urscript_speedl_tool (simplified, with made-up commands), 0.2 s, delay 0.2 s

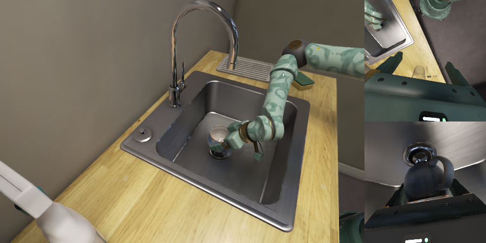R 147 574 491, -52 75 42, -64 -1 -77, 94. L 319 110 89, 0 100 0, 38 0 -92, 110. Camera 649, 0 70 72, 100 0 0

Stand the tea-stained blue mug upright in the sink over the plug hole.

right: speedl(in_tool([0.040, 0.000, 0.050, 0.00, 0.00, 0.00]), a=5)
right: rq_move(62)
left: speedl(in_tool([0.000, 0.000, 0.000, 0.00, 0.00, 0.00]), a=5)
left: rq_move(0)
